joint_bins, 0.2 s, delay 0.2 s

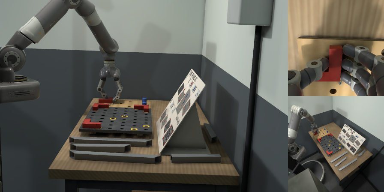R joints 20 37 29 104 -41 50 50, 611 13 27, 4 -3 -100, 78 -63 5, 23, tips 0 -26 176, 30 21 178, 0 21 178, -30 21 178. Torso joints 719. Base. Camera -561 -1752 483, 61 77 -21, 79 -62 4

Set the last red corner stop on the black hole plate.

130 123 130 128 130 133 123 7 128 130 127 128 127 128 128 127 127 128 127 128 128 128 128 128
